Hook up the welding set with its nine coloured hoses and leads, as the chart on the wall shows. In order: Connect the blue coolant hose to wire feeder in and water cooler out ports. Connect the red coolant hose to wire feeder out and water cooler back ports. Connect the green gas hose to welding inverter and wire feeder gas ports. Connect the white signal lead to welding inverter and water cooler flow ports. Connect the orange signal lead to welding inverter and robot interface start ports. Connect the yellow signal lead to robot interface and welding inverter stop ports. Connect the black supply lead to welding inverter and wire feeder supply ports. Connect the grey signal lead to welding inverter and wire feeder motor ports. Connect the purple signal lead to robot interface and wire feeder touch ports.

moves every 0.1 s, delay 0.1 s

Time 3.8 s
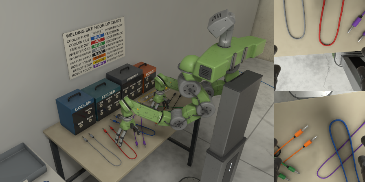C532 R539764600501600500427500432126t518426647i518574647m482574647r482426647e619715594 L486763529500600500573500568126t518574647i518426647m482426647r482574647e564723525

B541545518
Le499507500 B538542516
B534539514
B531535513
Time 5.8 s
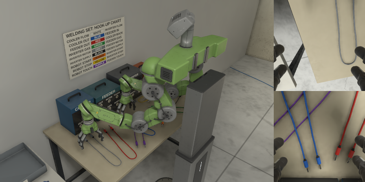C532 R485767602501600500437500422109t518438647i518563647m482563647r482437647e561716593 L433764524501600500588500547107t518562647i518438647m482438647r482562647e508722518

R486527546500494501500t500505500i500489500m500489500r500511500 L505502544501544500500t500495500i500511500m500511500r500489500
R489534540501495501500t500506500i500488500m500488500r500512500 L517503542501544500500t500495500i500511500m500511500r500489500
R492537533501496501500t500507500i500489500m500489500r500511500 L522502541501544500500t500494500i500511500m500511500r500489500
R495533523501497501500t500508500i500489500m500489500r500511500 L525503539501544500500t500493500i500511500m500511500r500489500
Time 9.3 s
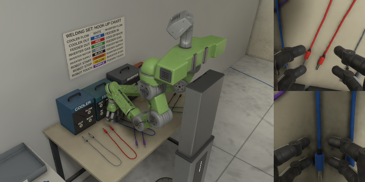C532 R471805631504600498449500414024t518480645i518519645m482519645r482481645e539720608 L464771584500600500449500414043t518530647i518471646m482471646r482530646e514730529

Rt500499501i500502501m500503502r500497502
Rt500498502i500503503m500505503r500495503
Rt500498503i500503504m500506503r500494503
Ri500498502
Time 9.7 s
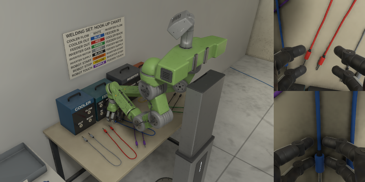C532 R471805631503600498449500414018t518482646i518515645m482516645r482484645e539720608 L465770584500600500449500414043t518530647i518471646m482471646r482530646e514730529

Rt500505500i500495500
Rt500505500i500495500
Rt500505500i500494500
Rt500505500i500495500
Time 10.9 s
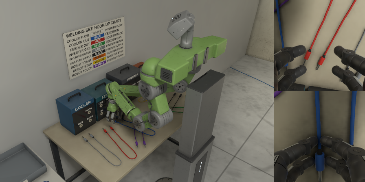C532 R471804631503600498449500414002t518491648i518509648m482514645r482486645e539720608 L464771584500600500449500414043t518530647i518471646m482471646r482530646e514730529

Rt500531480i500457469m500464478r500535478
Rm500465478
hold
hold
R503491499
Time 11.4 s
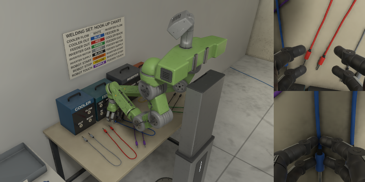C532 R471805631503600498449500414000t518492647i518508647m482513645r482488645e539720608 L464770584500600500449500414043t518530647i518471646m482471646r482530646e514730529

R503479500501500501500 L502499501
R503468503502502503500 L504499509
R509465506501505502500 L507500519
R518466516500511501500 L509502531
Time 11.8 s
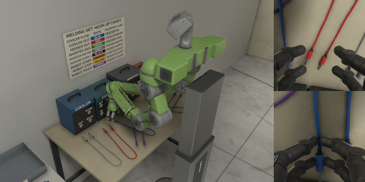C532 R472795632501600499447500415000t518492647i518508647m482513645r482488645e543720607 L465771587500600500449500414043t518530647i518471646m482471646r482530646e513730530

R526469526500517500500 L511505540
R531472531500520500500 L511513543
R531474531500520499500 L511521541
R526479525500517499500 L509529534
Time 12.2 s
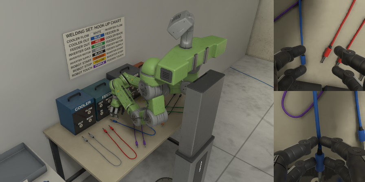C532 R483782642499600500428499430000t518492647i518508647m482513645r482488645e552719608 L469775604500600499449499414043t518530647i518471646m482471646r482530646e510729539

R519484518500512499500 L507533525
R511491509500507499500 L505528516
L504520510
R501499499 L502510504
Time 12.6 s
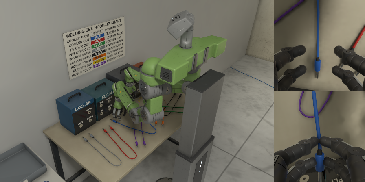C532 R490777649499600499418499442000t518492647i518508647m482513645r482488645e557718610 L472787614500600499449499414043t518530647i518471646m482471646r482530646e509731546

hold
hold
R501499499
L499501500t500497500i500503500m500503500r500497500
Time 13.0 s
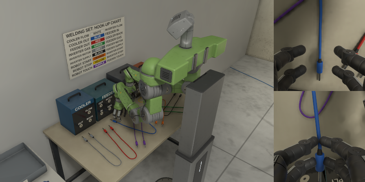C532 R490777649500600500418500442000t518492647i518508647m482513645r482488645e556718610 L473789615500600500449500414043t518530647i518471646m482471646r482530646e509732547

L492509503500500499500t500494500i500505500m500505500r500495500
L486518507500500498500
L484525507499500498500t500495500i500505500m500505500r500495500
L485528507t500497499i500504499m500504499r500496499
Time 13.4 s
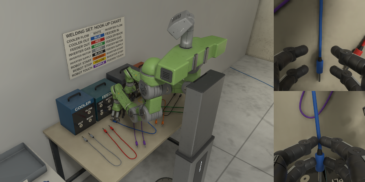C532 R490777649500600500418500442000t518492647i518508647m482513645r482488645e556718610 L468795617502600499449500414033t518524647i518475646m482475646r482525646e506732549

L491526504500500499500t500489497i500515496m500515496r500485496
L497520501t500498500i500502500m500502500r500498500
L501511499t500493498i500510497m500510497r500490497
L502503498501500501500t500505501i500494502m500494502r500506502
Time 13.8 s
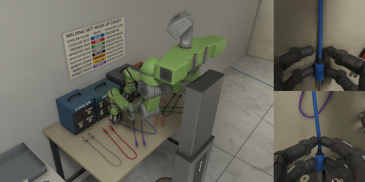C532 R489777649500600500418500442000t518492647i518508647m482513645r482488645e556718610 L465805619504600498449500414018t518518646i518483645m482484644r482517644e502731554

Lt500504501m500493503
Lt500501502i500498503m500494503r500506503
Lt500497501i500503501m500496502
hold
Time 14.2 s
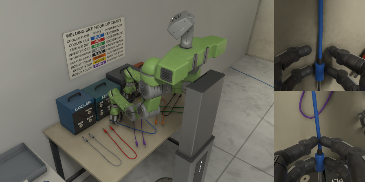C532 R490777649500600500418500442000t518492647i518508647m482513645r482488645e556718610 L465805619503600499449500414023t518520647i518480647m482482646r482519645e502732553

Lt500494500i500506500
Lt500495500i500505500
Lt500495500i500505500
Lt500495500i500505500
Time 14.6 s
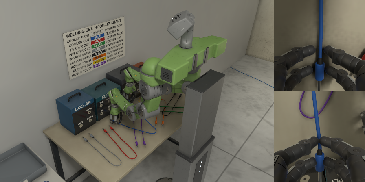C532 R490777649500600500418500442000t518492647i518508647m482513645r482488645e556718610 L465805619503600499449500414011t518513647i518486647m482482646r482519646e503732553

Lt500495500i500505500
Lt500495500i500505500
Lt500495500i500506500
Lt500494500
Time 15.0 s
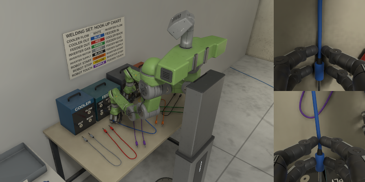C532 R490777649500600500418500442000t518492647i518508647m482513645r482488645e556718610 L465804619503600499449500414003t518510647i518490647m482481646r482519646e503732554

Lt500493499i500507499
L501504498t500492497i500510496m500508498r500492498
Lt500481490i500527486m500524490r500475490
Lt500471482i500540473m500537480r500463480
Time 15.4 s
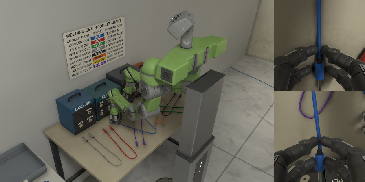C532 R490777649500600500418500442000t518492647i518508647m482513645r482488645e556718610 L465804619503600499449500414002t518509648i518490648m482483646r482517646e502731554

Lt500468479i500543468m500535478r500465478
Li500543469m500534479r500466479
Lm500533480
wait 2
L502493499
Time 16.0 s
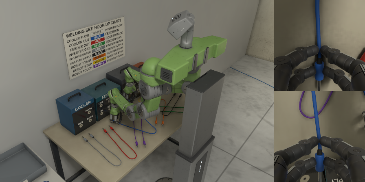C532 R490777649500600500418500442000t518492647i518508647m482513645r482488645e556718610 L465804619503600499449500414001t518508648i518491647m482488644r482513644e502731554

R502498500 L502482498501500501500
R509490501500498500500 L500471498502500502500
R519482503500497500500 L501466495501500502500
R529474505500495500500 L500461491501501502500
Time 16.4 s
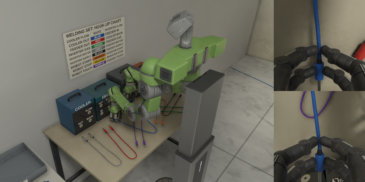C532 R491776649500600499419500441000t518492647i518508648m482513645r482488645e558718610 L465798618502600500449501414001t518508648i518491647m482488644r482513644e504731552

R537470507500493500500e522486495 L498459486e501496498
R541471508500493499500 L495458481500502500500
R542474509500492499500e522492494 L494459478499503500500e498495496
R543476510500492499500 L492462474499503499500
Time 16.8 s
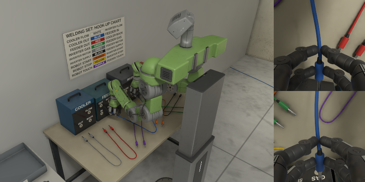C532 R505764652499600500424499435000t519492647i518508647m482513645r482488644e567713607 L464781613500600501447501415001t518508648i518491647m482488644r482513644e505730548

R542477509500492499500e519500495 L491465470499503499500
R536481507500493498500 L490470465499504500500
R527486505500495498500 L489474461499505500500
R515493502e503500500 L489478458499505500500
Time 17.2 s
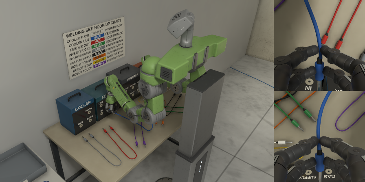C532 R522754656499600500432499426000t519492647i518508647m482513645r482488644e576712604 L460766601500600501443501418001t518508648i518491647m482488644r482513644e505727542

R505497500 L488480457499505500500
L488482457499505499500
L488484458499505499500
L491487465499504500500
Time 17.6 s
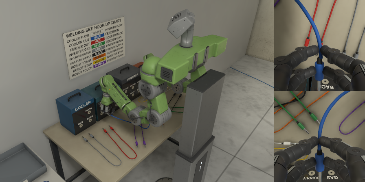C532 R526752656500600500434500425000t519492647i518507647m482513645r482488645e577712604 L455757583500600501437501422001t519508648i518491647m482488644r482513644e507723533

L494490475499503500500
L497494486
hold
R501500500
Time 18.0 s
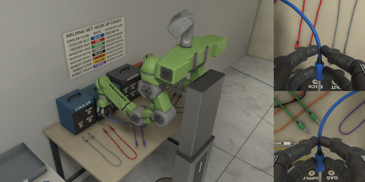C532 R526752656501600500434500425000t519492647i518507647m482513645r482488645e577712604 L451753572500600501434501425001t519508648i518491647m482488644r482513644e509718529

hold
hold
hold
hold
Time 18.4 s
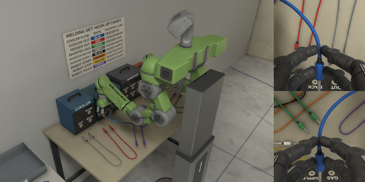C532 R526753657501600500434500425000t519492647i518507647m482513645r482488645e577712604 L451753572500600501434501425001t519508648i518491647m482488644r482513644e509718529

hold
hold
B501500500
B503501500
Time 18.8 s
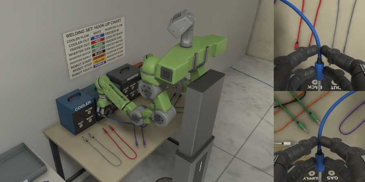C532 R526752657501600500434500425000t519492647i518507647m482513645r482488645e577712604 L451753572500600500434500425001t519508648i518491647m482488644r482513644e509718529

B504502500
B505503501
B507503501
B508503501
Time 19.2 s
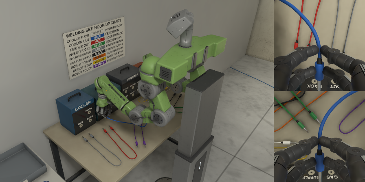C532 R524753657501600500434500425000t519492647i518507647m482513645r482488645e575712605 L450753573500600500434500425001t519508648i518491647m482488644r482513644e507718529

B508504500
B509504500
B509504501
B509504501
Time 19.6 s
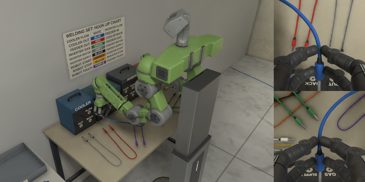C532 R520753658501600500434500425000t519492647i518507647m482513645r482488645e572712606 L446753574500600500434500425001t519508648i518491647m482488644r482513644e503718530

B509505501
B510504501
B509504501
B508504500
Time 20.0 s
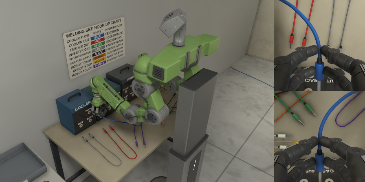C532 R516752659501600500434500425000t519492647i518507647m482513645r482488645e567712607 L441753574500600501434500425001t519508648i518491647m482488644r482513644e499718531

B507503500
B506502501
B505502501
hold
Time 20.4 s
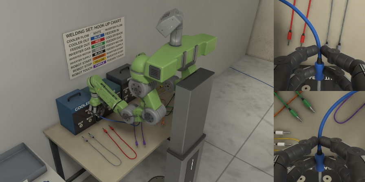C532 R512753660501600500434500425000t519492647i518507647m482513645r482488645e564712608 L438753575500600500434501425001t519508648i518491647m482488644r482513644e496718532

B502501500
hold
Ri500460470 B503501500
B504502500
